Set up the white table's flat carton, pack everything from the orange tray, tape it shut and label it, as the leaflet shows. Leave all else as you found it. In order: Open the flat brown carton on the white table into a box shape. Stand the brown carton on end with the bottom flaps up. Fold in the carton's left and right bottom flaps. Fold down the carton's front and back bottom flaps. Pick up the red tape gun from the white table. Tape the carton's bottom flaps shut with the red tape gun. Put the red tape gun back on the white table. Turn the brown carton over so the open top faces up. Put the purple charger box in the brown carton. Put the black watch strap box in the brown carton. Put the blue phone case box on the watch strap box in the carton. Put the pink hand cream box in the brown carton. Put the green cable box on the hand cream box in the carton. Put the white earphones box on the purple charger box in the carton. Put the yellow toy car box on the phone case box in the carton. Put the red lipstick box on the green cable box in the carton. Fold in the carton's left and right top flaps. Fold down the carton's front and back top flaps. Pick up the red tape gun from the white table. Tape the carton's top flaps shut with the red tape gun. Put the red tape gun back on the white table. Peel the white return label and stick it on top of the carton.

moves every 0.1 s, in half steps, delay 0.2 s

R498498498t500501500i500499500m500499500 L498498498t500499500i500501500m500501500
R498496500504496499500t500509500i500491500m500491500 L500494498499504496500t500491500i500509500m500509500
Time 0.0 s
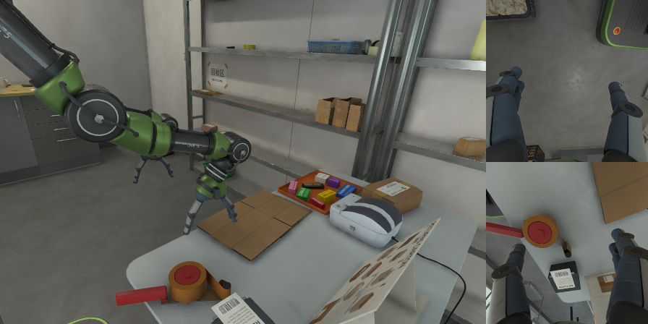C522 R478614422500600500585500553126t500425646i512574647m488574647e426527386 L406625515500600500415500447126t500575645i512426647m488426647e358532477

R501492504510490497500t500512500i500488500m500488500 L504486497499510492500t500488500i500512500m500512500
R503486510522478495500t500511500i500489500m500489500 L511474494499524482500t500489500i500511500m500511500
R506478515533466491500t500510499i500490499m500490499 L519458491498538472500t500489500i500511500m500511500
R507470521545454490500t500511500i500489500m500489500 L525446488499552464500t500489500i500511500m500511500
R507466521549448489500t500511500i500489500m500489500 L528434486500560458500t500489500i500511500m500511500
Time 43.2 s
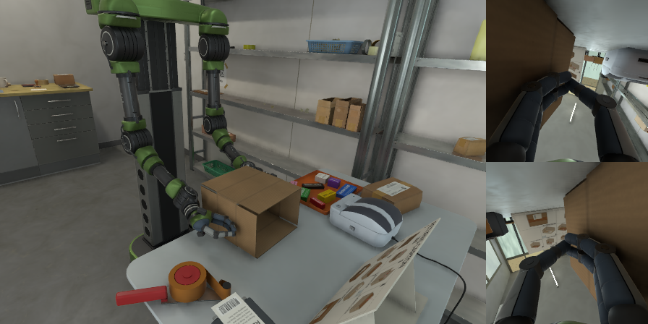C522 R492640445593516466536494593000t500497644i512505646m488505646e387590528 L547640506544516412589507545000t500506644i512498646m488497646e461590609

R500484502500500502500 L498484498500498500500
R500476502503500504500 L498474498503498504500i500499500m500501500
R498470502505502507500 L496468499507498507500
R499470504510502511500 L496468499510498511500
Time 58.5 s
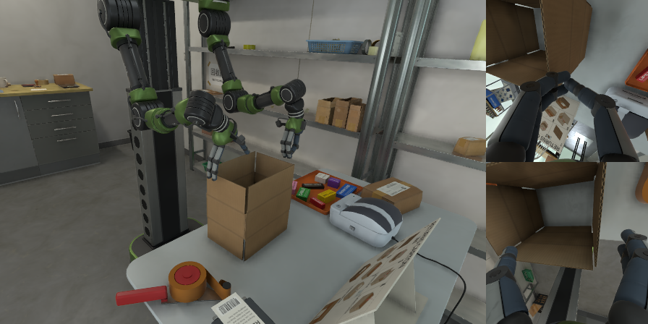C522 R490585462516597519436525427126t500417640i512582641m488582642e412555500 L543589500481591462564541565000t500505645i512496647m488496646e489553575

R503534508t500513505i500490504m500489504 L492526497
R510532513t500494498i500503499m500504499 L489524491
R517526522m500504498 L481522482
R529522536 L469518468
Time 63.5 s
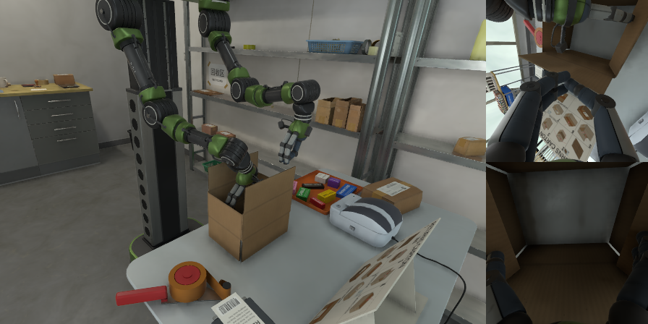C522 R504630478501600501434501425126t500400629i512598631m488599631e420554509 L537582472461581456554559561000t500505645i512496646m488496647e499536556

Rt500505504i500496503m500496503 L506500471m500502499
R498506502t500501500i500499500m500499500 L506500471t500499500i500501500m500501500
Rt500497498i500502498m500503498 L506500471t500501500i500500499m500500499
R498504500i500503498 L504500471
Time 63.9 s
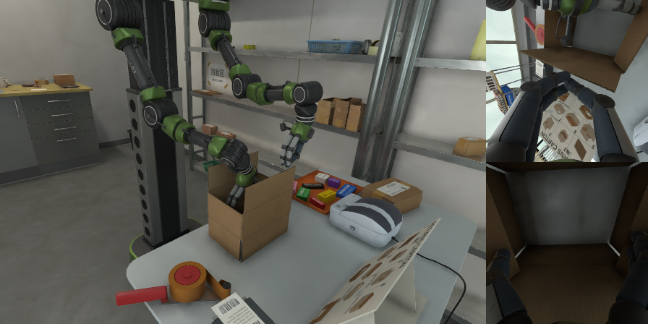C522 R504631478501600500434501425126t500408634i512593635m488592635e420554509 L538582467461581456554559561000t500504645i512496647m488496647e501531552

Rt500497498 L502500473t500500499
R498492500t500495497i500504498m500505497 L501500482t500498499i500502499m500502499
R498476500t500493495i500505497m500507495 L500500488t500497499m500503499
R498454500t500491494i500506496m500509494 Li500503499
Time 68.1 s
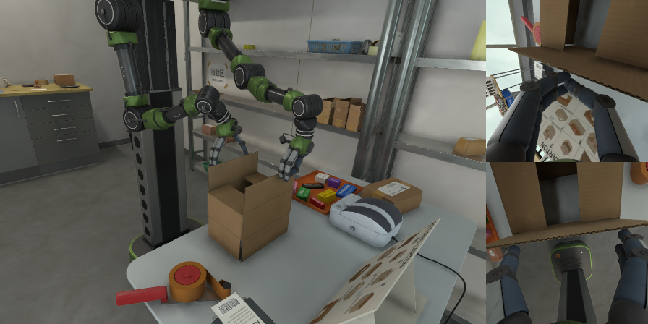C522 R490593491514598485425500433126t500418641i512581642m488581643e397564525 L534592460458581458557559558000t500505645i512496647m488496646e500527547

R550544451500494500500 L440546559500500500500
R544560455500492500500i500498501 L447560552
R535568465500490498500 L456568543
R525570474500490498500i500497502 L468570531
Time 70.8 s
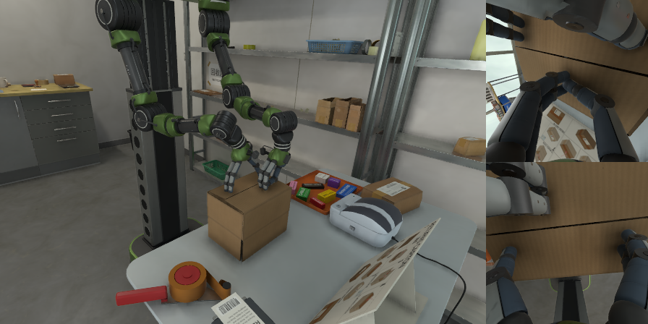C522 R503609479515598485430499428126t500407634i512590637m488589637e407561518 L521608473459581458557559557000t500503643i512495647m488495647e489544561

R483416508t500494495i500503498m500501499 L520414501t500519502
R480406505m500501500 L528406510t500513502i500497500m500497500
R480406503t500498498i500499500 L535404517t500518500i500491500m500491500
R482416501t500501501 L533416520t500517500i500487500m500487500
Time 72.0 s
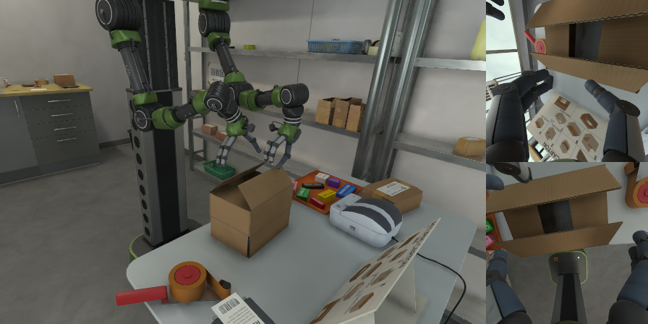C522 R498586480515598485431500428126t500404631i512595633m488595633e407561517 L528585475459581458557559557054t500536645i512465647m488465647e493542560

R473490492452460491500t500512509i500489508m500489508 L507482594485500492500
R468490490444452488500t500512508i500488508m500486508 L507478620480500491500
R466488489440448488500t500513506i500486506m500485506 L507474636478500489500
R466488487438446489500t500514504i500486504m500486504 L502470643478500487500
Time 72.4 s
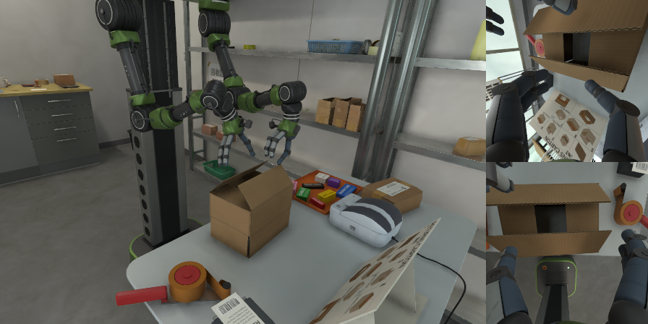C522 R495585478524591468445485417126t500418642i512582642m488582642e401563521 L529583487462579453559560553054t500536645i512465646m488465647e490551571

R467488484438444491500t500512502i500488502m500490502 L496466644480500485500
R467490482441444494500t500513501i500487501m500487501 L490464643482500484500
R467490480441444496500t500512500i500488500m500487500 L484462642483500482500
R465490481441442498500t500511500i500489500m500488500 L479458640483500482500
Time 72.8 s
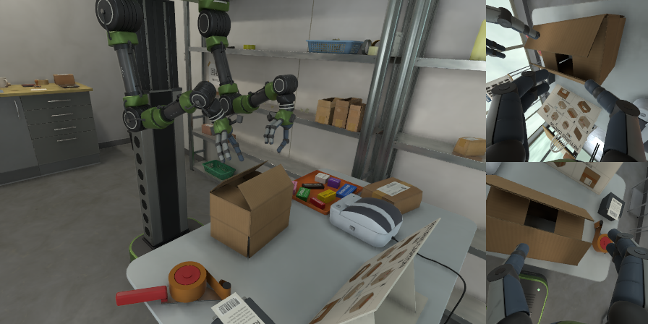C522 R491583475542576450470459414114t500434646i512565647m488566647e391565527 L530578509468576443564562546054t500536645i512465646m488465647e481560589

R465490483441442500500t500510500i500489500m500488500 L475456637485500480500
R465488483442442504500t500510500i500489500m500488500 L472454631487500480500
R465488481442442506500t500511500i500489500m500488500 L470456619489500481500
R465488479443440508500t500510500i500489500m500488500 L475466596492500485500
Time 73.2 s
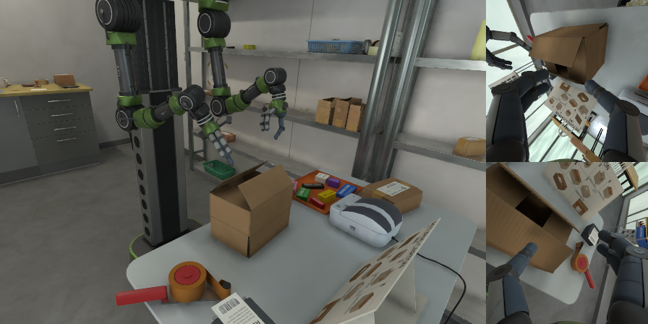C522 R486581472559558444495434425086t500447646i512551647m488550647e382565532 L527571531476574437570558541054t500536645i512465646m488465647e469564604

R467490478443440512500t500511500i500489500m500495500 L481476567494500489500
R467490478445440514500t500504500i500495500m500495500 L489486538
R467488478446440518500t500504500i500496500m500496500
R467486478448440519500t500504499i500497500 L497496507
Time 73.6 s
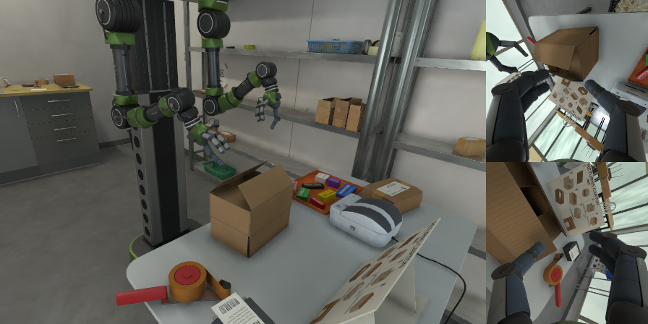C522 R481579469572547449517416448065t500458646i512540647m488541647e378565535 L524567543481573434574555539054t500536645i512465646m488465647e461565610

R467486478448438521500t500514498i500489499m500489499
R467486478451438523500t500505499i500496499m500496499
R467486478451438527500t500498500i500501500m500501500
R469484478452440529500
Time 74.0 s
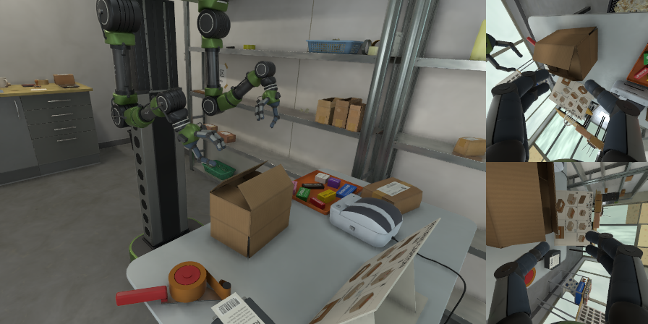C522 R476577465584542465540409487047t500468645i512532646m488533646e376565538 L524566544482573434574554539054t500536645i512465646m488465647e460565611

R469484478454440533500
R468484476454440535500
R468484476457440536500
R468484476459440538500
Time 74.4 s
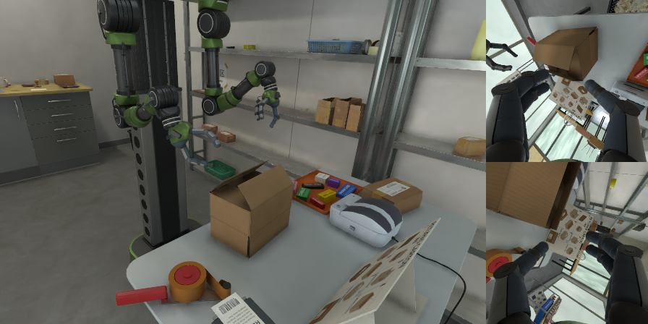C522 R471575462585549481553419525057t500462645i512536647m488537646e379565536 L524566544482573434574554539054t500536645i512465646m488465647e460565611

R469484478461440542500
R469482478464440544500
R471480478464442547500
R471482478467442549500
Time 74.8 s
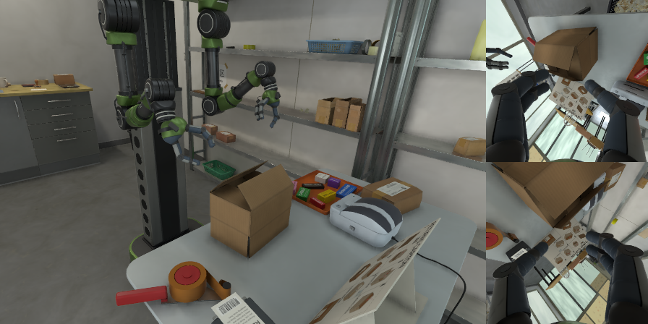C522 R467573458576564496554439558057t500462645i512536647m488537646e384565530 L524566544482573434574554539054t500536645i512465646m488465647e460565611

R471482480469444551500
R471482480471444553500
R471482480473444554500
R473482480476444556500
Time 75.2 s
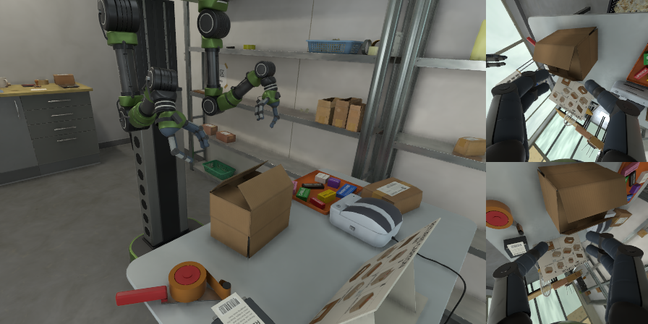C522 R462571455559580503547462580057t500462645i512536647m488537646e389565524 L524566544482573434574554539054t500536645i512465646m488465647e460565611

R473482480478446558500
R473482480478446560500
R473482482480448559500
R478486485485456551500
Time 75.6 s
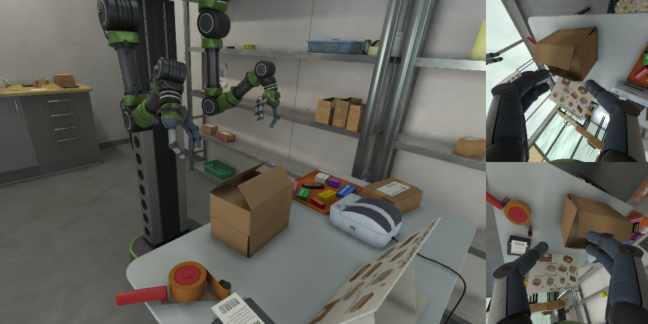C522 R457568451527596505525488596057t500462645i512536647m488537646e398563516 L524566544482573434574554539054t500536645i512465646m488465647e460565611

R482488488487466540500
hold
R493496497496490513500
R496498499
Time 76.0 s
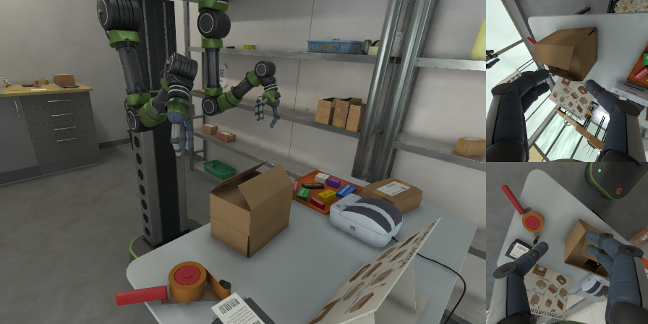C522 R454567449503600501507498600057t500462645i512536647m488537646e402562514 L524566544482573434574554539054t500536645i512465646m488465647e460565611

hold
hold
hold
B501497503
B506487513
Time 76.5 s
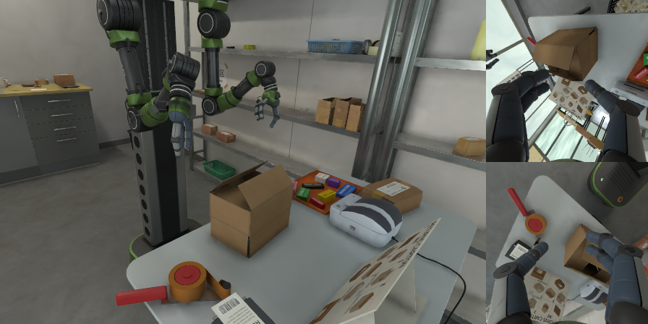C522 R453566449500600500504500600057t500462645i512536647m488537646e402561513 L524566544482573434574554539054t500536645i512465646m488465647e460565611

B512473528
L495500495500500500500 B519459541
B524450550
B527445555
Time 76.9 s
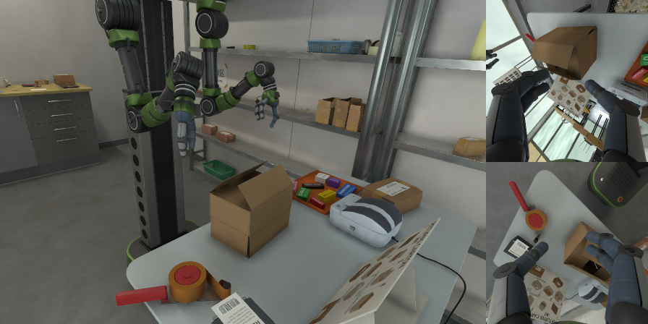C522 R460566444500600500497500600057t500462645i512536647m488537646e404561503 L523566544486572432571555544054t500536645i512465646m488465647e454565605

B527446556
B524450552
B520458544
R500494512 B514470532
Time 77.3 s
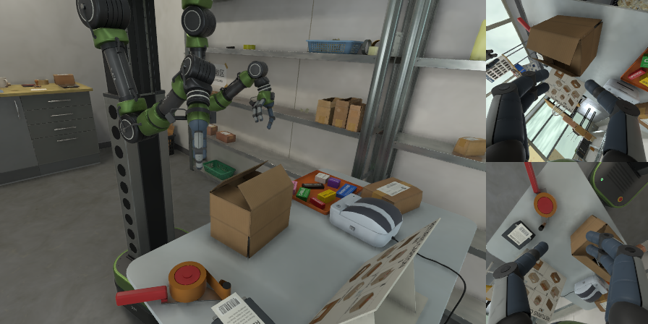C522 R474567427500600501482499598057t500462645i512536647m488537646e410561480 L521567536497573431564554555054t500536645i512465646m488465647e444565588

B508484518
hold
hold
L499498506
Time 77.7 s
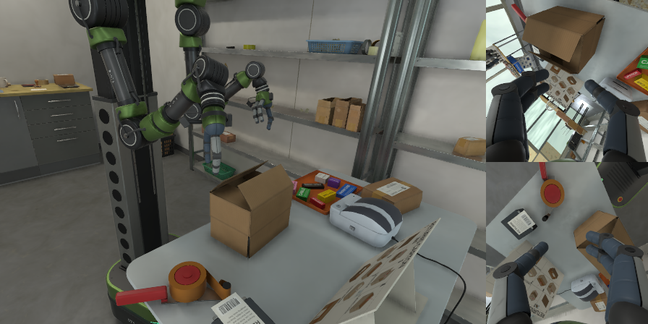C522 R481567423500600501475499597057t500462645i512536647m488537646e414561472 L521567535501573431560555559054t500536645i512465646m488465647e440565582

hold
hold
hold
R498506498 L498504498
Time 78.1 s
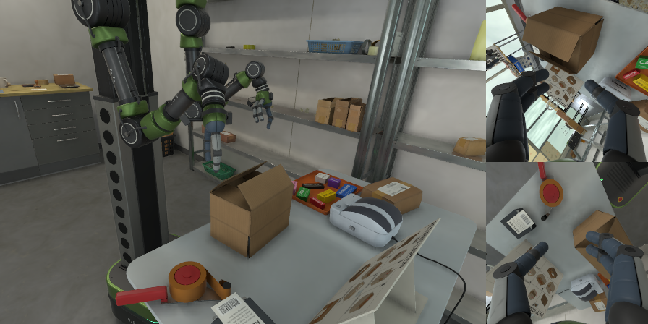C522 R481566425500600500475500597057t500462645i512536647m488537646e414561472 L521566537501572431560555558054t500536645i512465646m488465647e440565582

R496518503e500518500 L496518503e498518500
R497536505e498536500 L497538505e498536500
R497554505e498552500 L496556503e498552500
R498564500e498558500 L498564500e496558501
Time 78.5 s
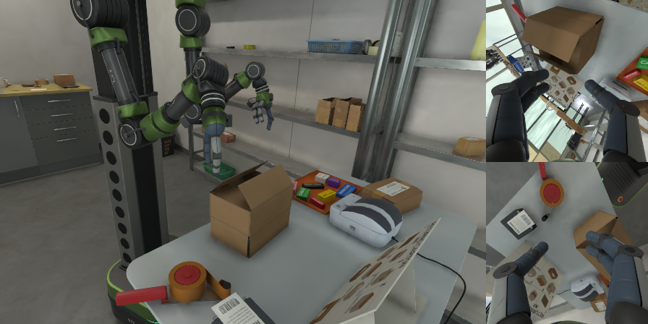C522 R480568424500600500475500597057t500462645i512536647m488537646e413562472 L521568536501572431560555558054t500536645i512465646m488465647e440565582

R500564500e498558500 L500564500e498558500
R500556500e502556500 L498554500e502558500
R498538500e508550497 L498538500e510552497
hold
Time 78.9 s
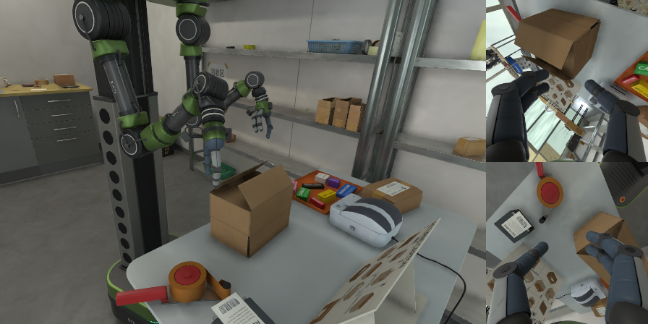C522 R480579424500600500475500597057t500462645i512536647m488537646e413572472 L521579536501572431560555558054t500536645i512465646m488465647e439576582

hold
hold
hold
R489512493
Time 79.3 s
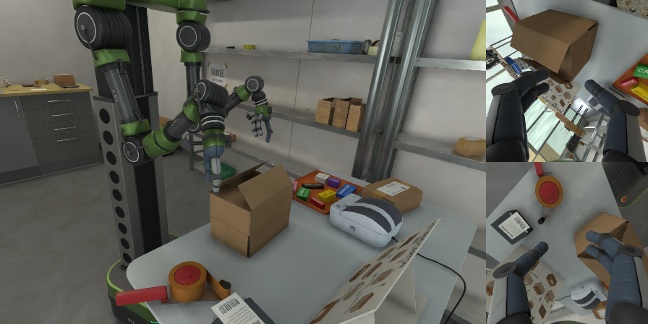C522 R480581424500600500476500597057t500462645i512536647m488537646e413576472 L521581536501572431560555558054t500536645i512465646m488465647e440580582

R480526485
R461554467
R443578452
R429598439
R420610433
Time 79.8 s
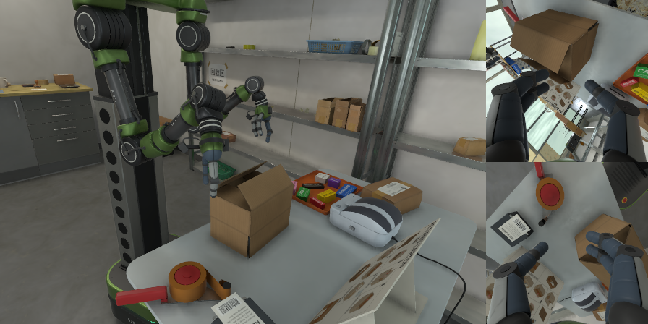C522 R477586421500600500476500597057t500462645i512536647m488537646e408578473 L521582536501572431560555558054t500536645i512465646m488465647e440580582

R418614431
R418616431
R417616429
R417616429
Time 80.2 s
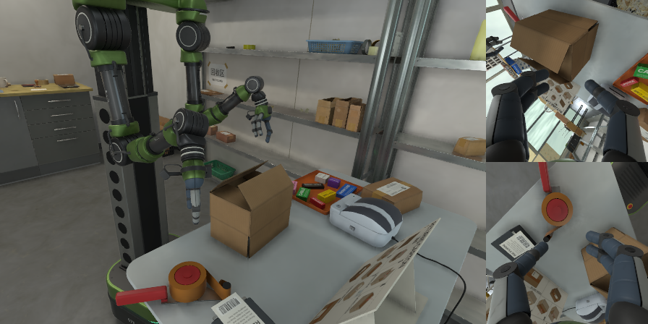C522 R465603411500600501475499597057t500462645i512536647m488537646e397580478 L521582536501572431560555558054t500536645i512465646m488465647e440580582

R418614431
R422608436
R436586448
R452562462
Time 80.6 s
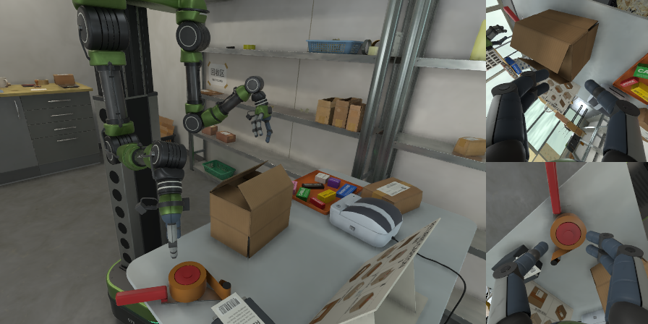C522 R454620401500600501475499597057t500462645i512536647m488537646e393580480 L521582536501572431560555558054t500536645i512465646m488465647e440580582

R473536480
hold
hold
hold
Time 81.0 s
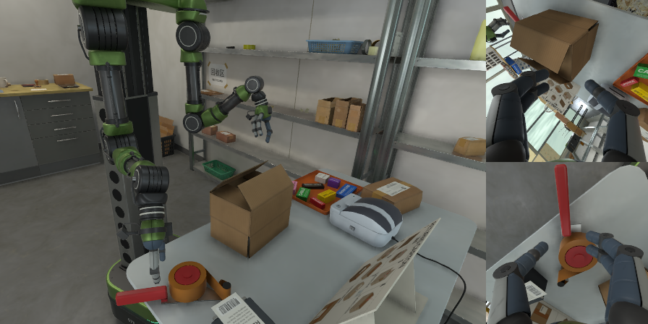C522 R445632393500600501475499597057t500462645i512536647m488537646e392580481 L521582536501572431560555558054t500536645i512465646m488465647e440580582

hold
R498504500t500505500i500495500m500495500
R498514500
R496530501t500505500i500495500m500495500
R496546499t500504500
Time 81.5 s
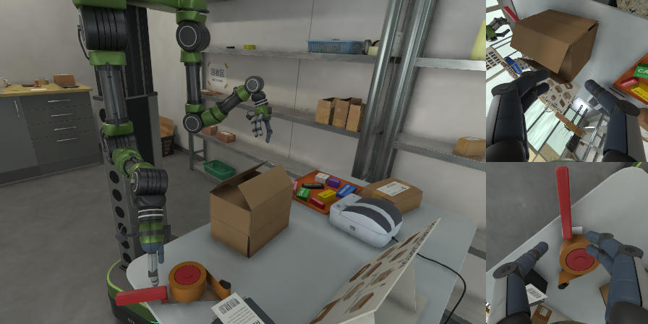C522 R445633393500600500475500597054t500464645i512535647m488535646e392580481 L521582536501572431560555558054t500536645i512465646m488465647e440580582

R494558499t500512497i500490498m500491498
R494562499t500504500i500497500m500497500
R496558499t500498500i500501500m500501500
R496552501t500494502
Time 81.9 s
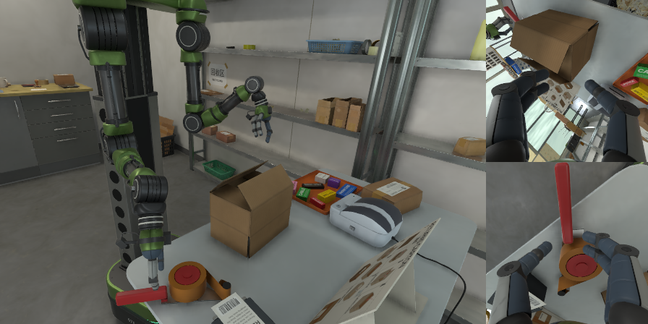C522 R445640393500600500475500597038t500473644i512528646m488528646e392580481 L521582536501572431560555558054t500536645i512465646m488465647e440580582

R498544500t500496501
R498540502
R498532502
R498524502
